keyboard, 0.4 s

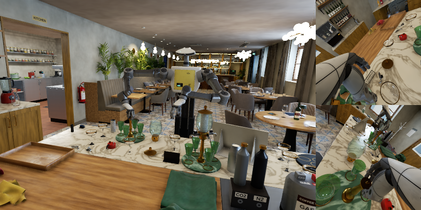R -250 503 1732, -1 100 0, 73 1 -68, 31, tips 15 27 134, 27 75 135, 7 73 135, -11 44 67. L 161 404 1495, 0 100 0, 66 0 75, 77, tips 11 -4 134, 26 -97 136, 7 -98 135, -11 -44 71. Base. Camera 702, 1 21 98, 100 -3 0

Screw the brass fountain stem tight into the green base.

R> a1 f1 e14 x17 middle 0 1 1 ring 0 1 -3
